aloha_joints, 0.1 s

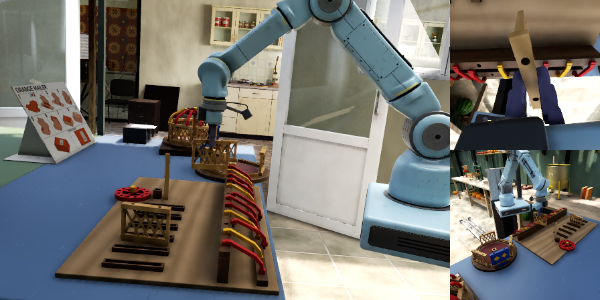R joints -9 39 2 92 -17 57 -34, 604 101 181, 0 0 -100, 50 -86 0, 14. Torso joints 573. Base. Camera 188 1093 393, 35 -91 -21, -93 -37 7
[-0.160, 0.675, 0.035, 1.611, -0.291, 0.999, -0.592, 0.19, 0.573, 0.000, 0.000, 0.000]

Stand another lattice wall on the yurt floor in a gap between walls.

[-0.037, 0.640, 0.051, 1.653, -0.300, 0.992, -0.736, 0.00, 0.573, 0.000, 0.000, 0.000]
